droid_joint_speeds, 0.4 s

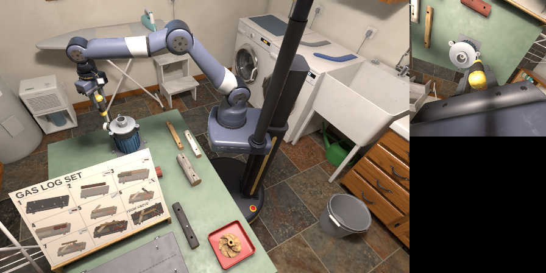R joints -15 50 40 0 91 38, 636 154 1137, 0 0 -100, 39 92 0, 31. Torso joints 572. Base. Camera 197 848 1724, 0 -68 -74, -100 -4 5

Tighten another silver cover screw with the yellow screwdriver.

[0.01, -0.01, 0.02, 0.00, -0.01, -2.24, 0.80, 0.000, 0.000, 0.000, 0.000]
